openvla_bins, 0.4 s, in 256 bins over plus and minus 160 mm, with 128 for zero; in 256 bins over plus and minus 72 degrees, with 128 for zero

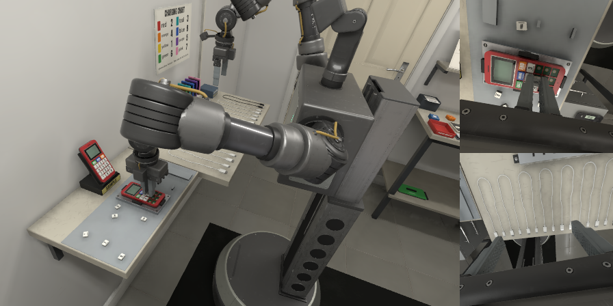R -38 -296 1015, -14 80 59, 23 -55 80, 110. L -250 117 804, -13 80 58, 94 29 -19, 11. Base. Camera 645, 14 -80 -59

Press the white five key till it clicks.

128 128 128 128 128 128 255 128 133 132 128 128 128 20 128 128 128
